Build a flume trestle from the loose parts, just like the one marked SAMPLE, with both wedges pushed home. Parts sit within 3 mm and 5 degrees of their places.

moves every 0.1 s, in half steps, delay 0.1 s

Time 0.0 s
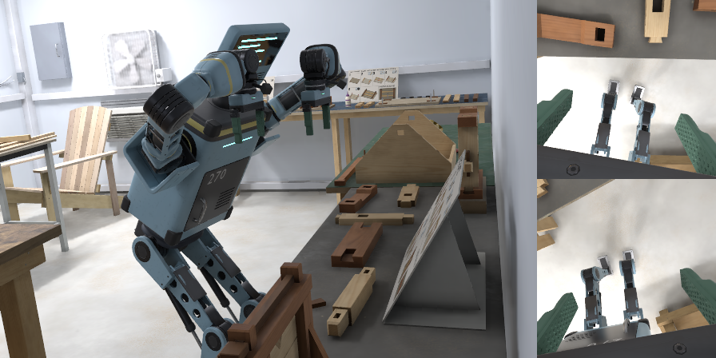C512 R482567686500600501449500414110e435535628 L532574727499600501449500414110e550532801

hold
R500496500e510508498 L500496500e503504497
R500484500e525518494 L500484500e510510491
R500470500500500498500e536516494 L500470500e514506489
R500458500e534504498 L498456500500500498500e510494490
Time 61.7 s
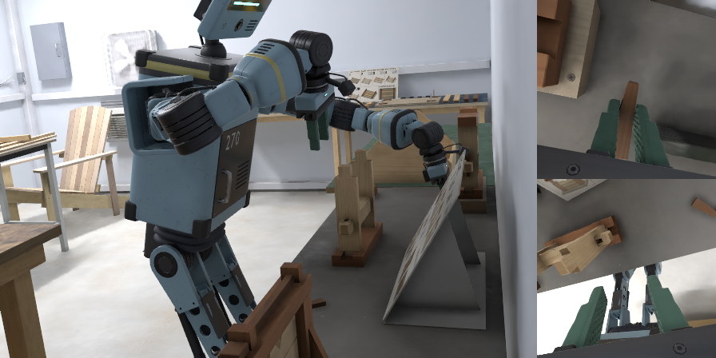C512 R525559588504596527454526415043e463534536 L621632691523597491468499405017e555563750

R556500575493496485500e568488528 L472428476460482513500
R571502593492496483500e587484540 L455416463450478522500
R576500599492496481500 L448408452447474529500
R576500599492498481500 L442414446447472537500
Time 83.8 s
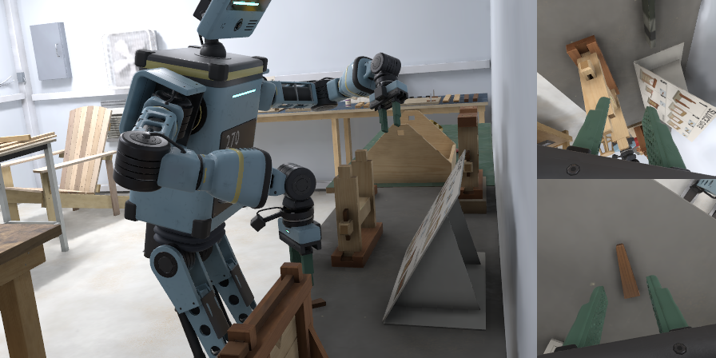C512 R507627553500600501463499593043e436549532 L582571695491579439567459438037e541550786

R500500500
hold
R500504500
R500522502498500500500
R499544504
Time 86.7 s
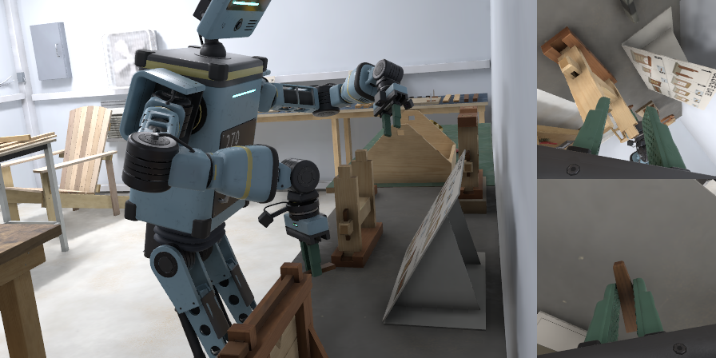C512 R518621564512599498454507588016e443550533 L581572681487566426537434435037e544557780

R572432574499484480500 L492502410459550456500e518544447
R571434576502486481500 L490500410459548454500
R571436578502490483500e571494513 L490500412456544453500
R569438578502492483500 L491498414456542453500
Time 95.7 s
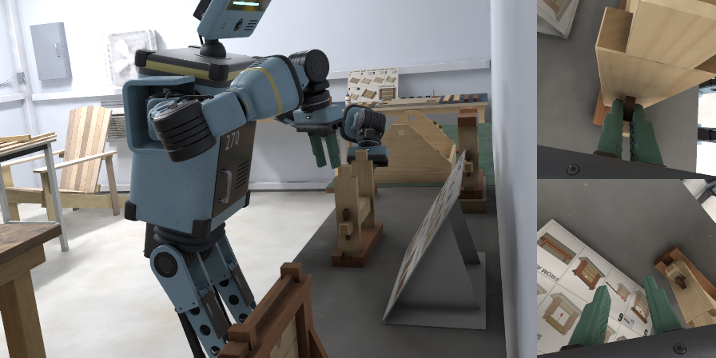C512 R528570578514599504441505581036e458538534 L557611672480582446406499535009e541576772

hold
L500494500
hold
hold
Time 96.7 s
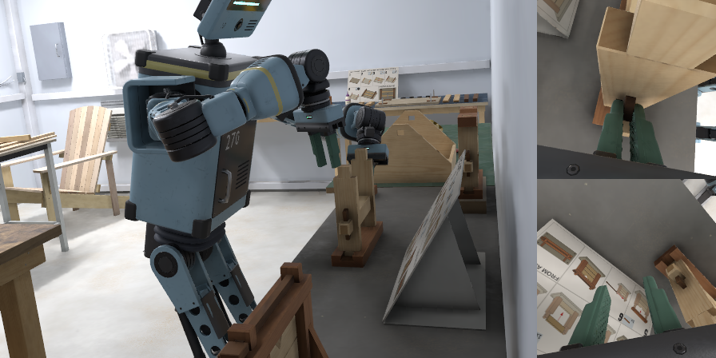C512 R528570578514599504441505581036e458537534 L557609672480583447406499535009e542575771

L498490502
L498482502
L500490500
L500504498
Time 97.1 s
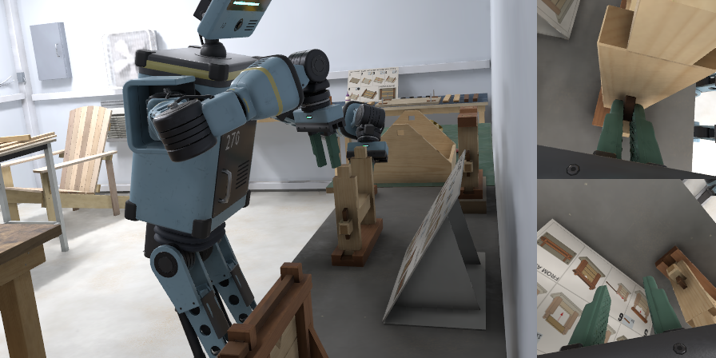C512 R528570578514599504441505581036e458537534 L557607672480583447406499535009e542574772

L500512498
L500514502500500502510
L498510502500500502508
L498506500
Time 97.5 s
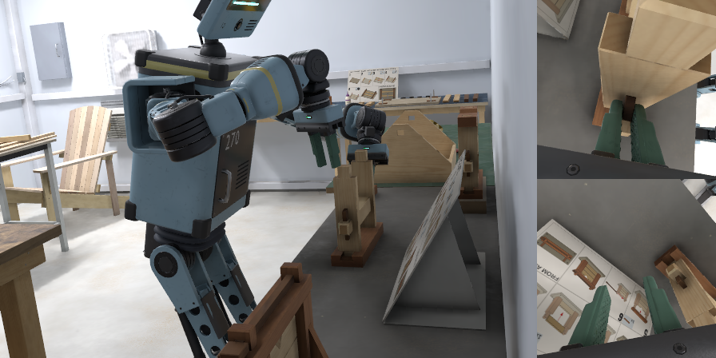C512 R528570578514599504441505581036e458537534 L557610672479582446406499535017e541575772

hold
R500500500
L500500500500500500483
hold
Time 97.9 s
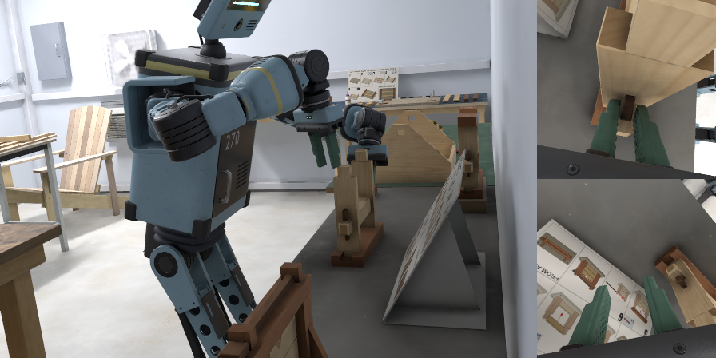C512 R528570578514599504441505581036e458537534 L557610672479582446406499535010e541575772

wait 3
L500502500
L500506500
L500508500
L500510500
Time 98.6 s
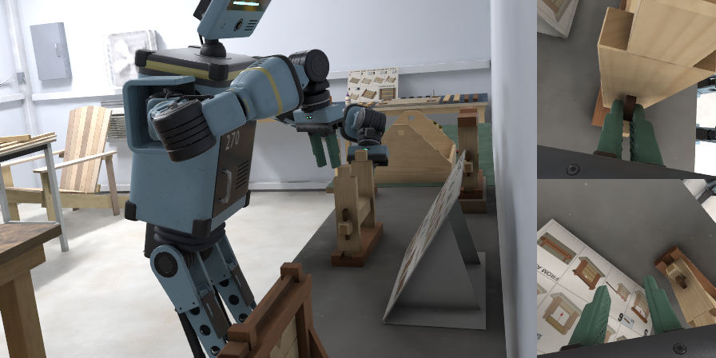C512 R528570578514599504441505581036e458537534 L557610672479582446406499535009e541575772

L500510500502500500500
hold
hold
L500502500
L500498500
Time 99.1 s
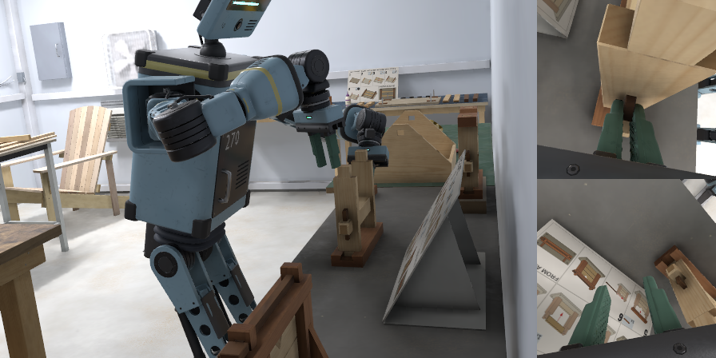C512 R528570578514599504441505581036e458538534 L557611672479581446406499535009e541576772

L500494500
L500490500
hold
hold
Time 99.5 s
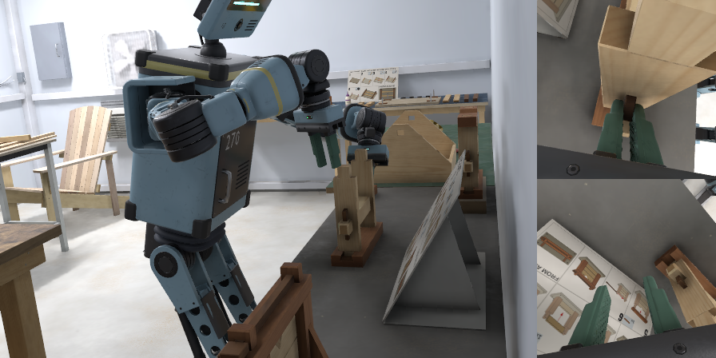C512 R528570578514599504441505581036e458538534 L557610672479582446406499535009e541575772

hold
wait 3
L500502500
L500504500
hold
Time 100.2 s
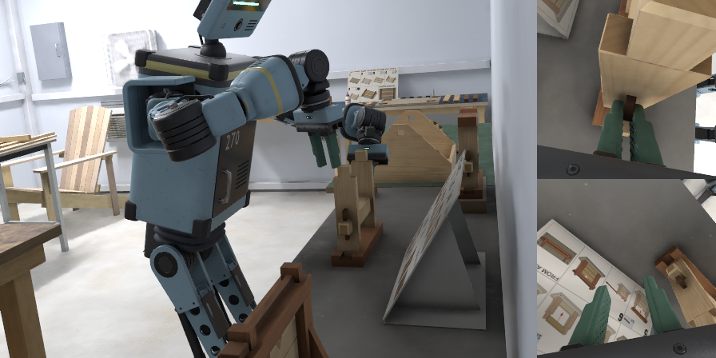C512 R528570578514599504441505581036e458537534 L557609672479582447406499535009e541575772

hold
hold
L500492500
L498484500
L500490500
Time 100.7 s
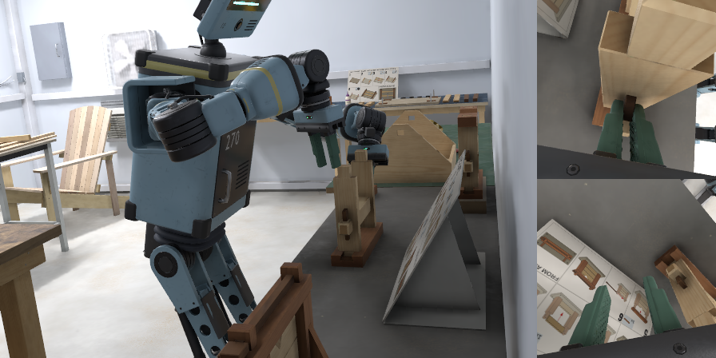C512 R528570578514599504441505581036e458538534 L557609672479582447406499535009e541575772

L500506500
L500514500
L500514500500500500510
L500510500500500500508
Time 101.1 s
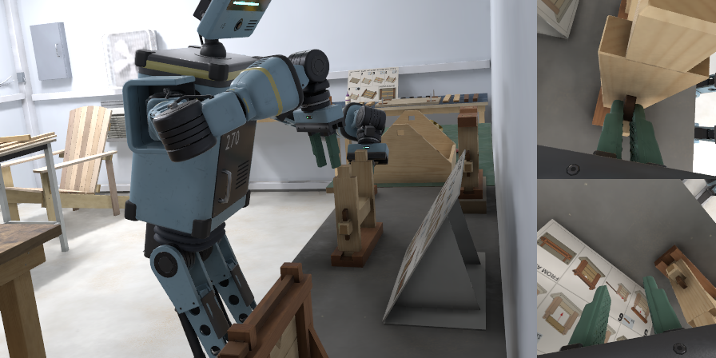C512 R528570578514599504441505581036e458537534 L557609672479582447406499535009e541575772

hold
hold
L500500500500500500483
hold
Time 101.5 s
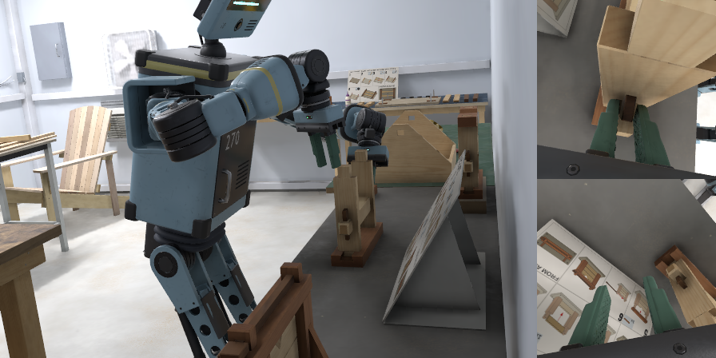C512 R528570578514599504441505581036e458537534 L557611672479582447406499535011e541576772

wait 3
L500502500
L500506500
L500508500
L500508500
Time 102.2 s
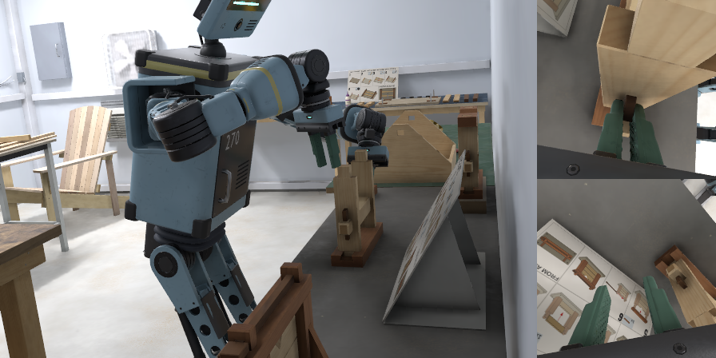C512 R528570578514599504441505581036e458537534 L557611672479582446406499535009e541576772

L500508498
hold
hold
L500508498
hold
L500510498
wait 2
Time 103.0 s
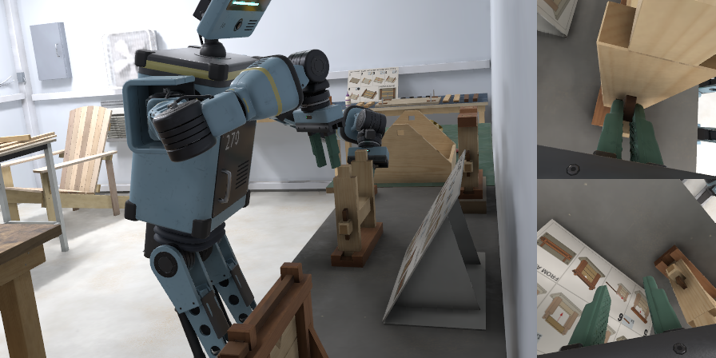C512 R528570578514599504441505581036e458537534 L557611672479582446406499535009e541576772

L500504498
L500500498
L500496498
L500492498
hold
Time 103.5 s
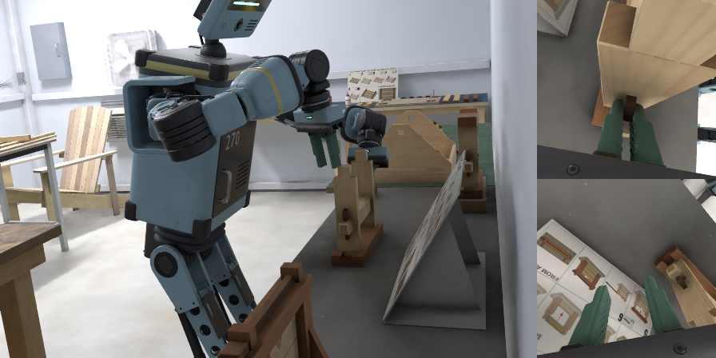C512 R528570578514599504441505581036e458538534 L557611672479582446406499535009e541576771

hold
hold
hold
L498500500
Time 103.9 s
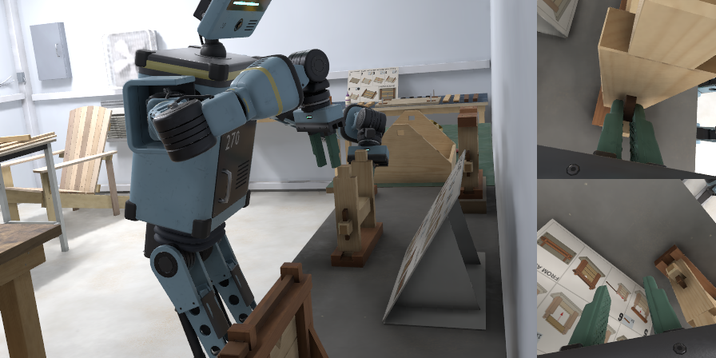C512 R528570578514599504441505581036e458537534 L557610672479582447406499535009e541576771

L498500500500500500510
L500500500500500500508
hold
hold
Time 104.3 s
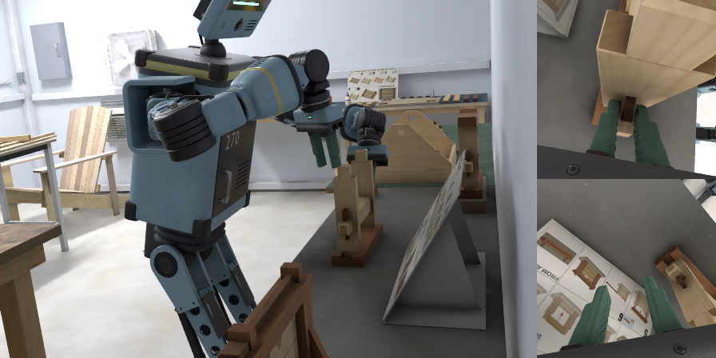C512 R528570578514599504441505581036e458537534 L557610672479582447406499535017e541576772

L500500500500500500483
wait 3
L500502500
L500504500
L500508500
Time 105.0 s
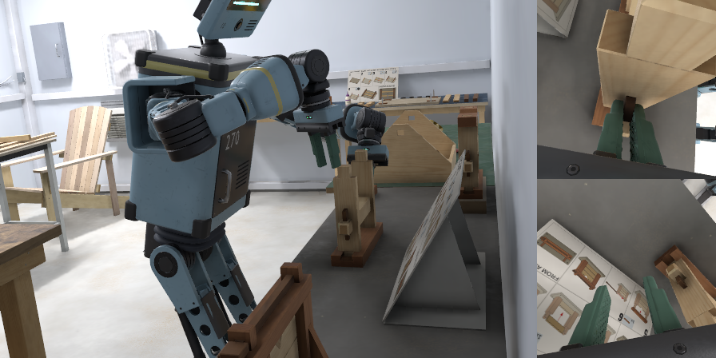C512 R528570578514599504441505581036e458537534 L557610672479582447406499535009e541576772

L500510500
L500510500
L500510500
hold
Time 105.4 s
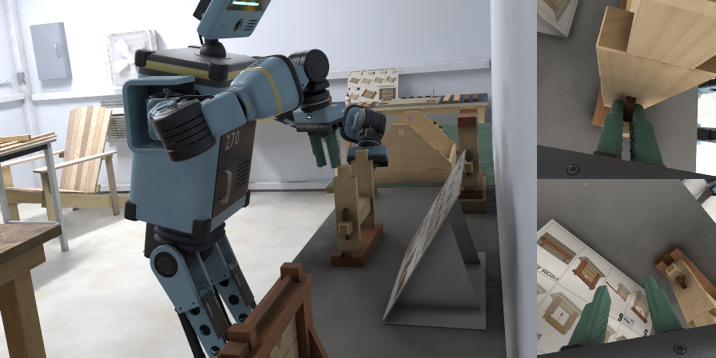C512 R528570578514599504441505581036e458537534 L557611672479582446406499535009e541576772

hold
L500504500
L500502500
L500498500
L500494500
hold
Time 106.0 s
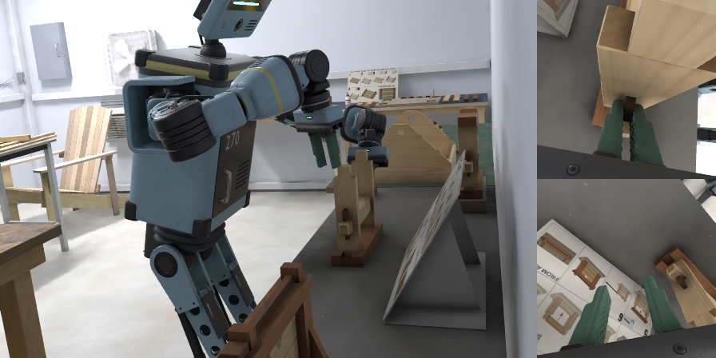C512 R528570578514599504441505581036e458538534 L557611672479582446406499535009e541576772

hold
hold
hold
hold
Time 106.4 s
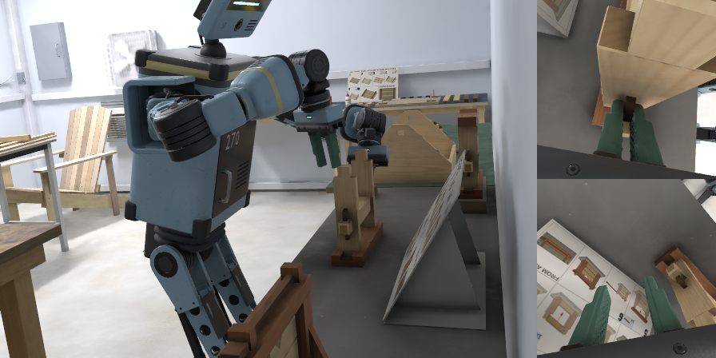C512 R528570578514599504441505581036e458537534 L557610672479582446406499535009e541576772

L498498500
hold
hold
hold
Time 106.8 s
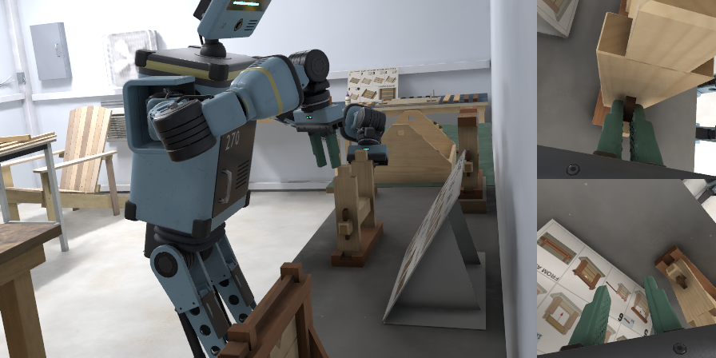C512 R528570578514599504441505581036e458537534 L557610672479582447406499535009e541575772

L500486500
L500474500
L500468500
L500472500
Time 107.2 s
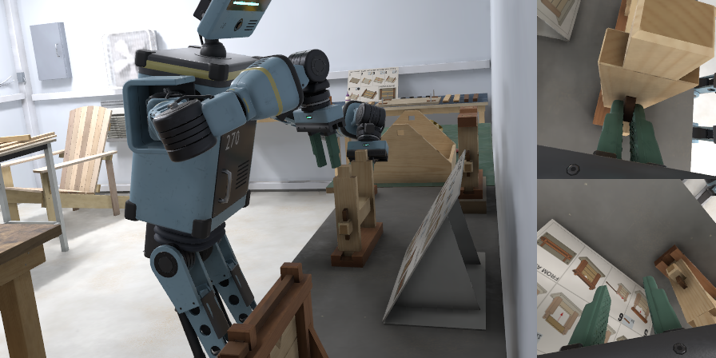C512 R528570578514599504441505581036e458537534 L557605672479582447406499535009e542574772

L500482500
L500496500
L500514500
L500528500
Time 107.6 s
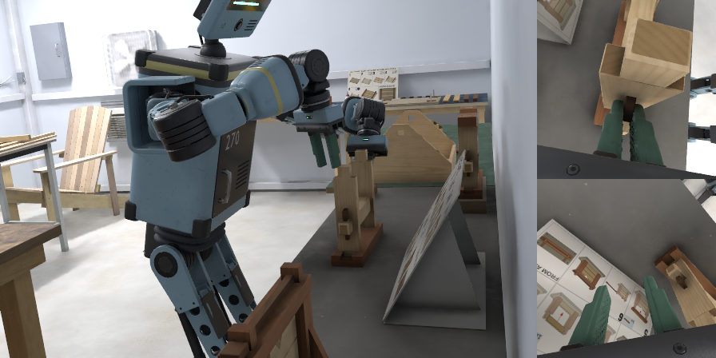C512 R528570578514599504441505581036e458537534 L557604672479582447406499535009e542574771

L500530500
L500526500
L500520498
L500516500
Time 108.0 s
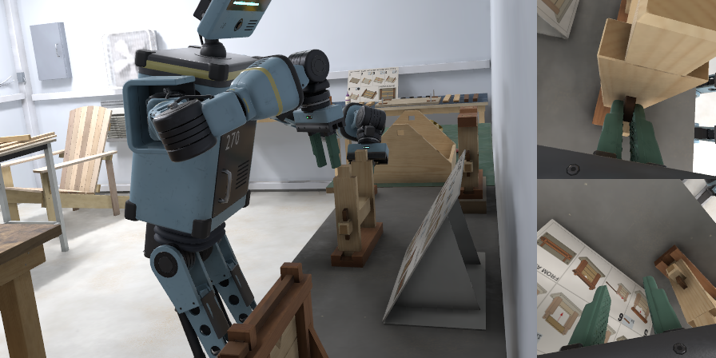C512 R528570578514599504441505581036e458537534 L557610672479582447406499535009e541576772

L500512500
L500512500
hold
hold
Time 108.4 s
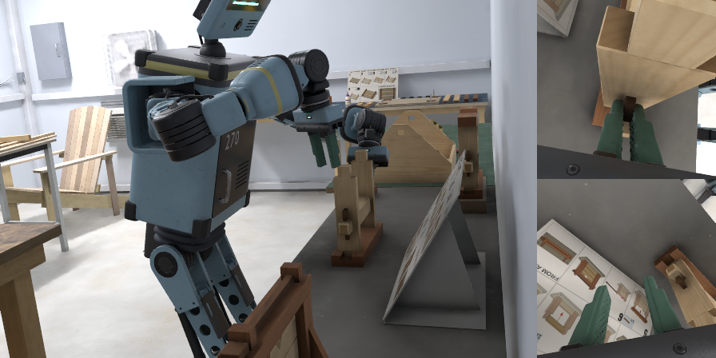C512 R528570578514599504441505581036e458537534 L557611672479582446406499535009e541576772

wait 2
L500504500
L500500500
L500496500
L500494500
hold
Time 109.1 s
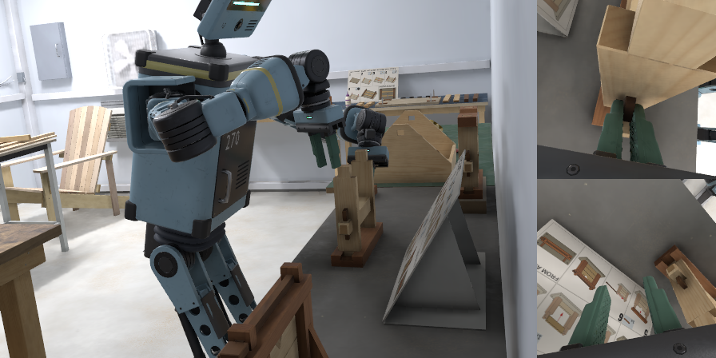C512 R528570578514599504441505581036e458538534 L557611672479582446406499535009e541576772

L500496500
hold
hold
L500500500
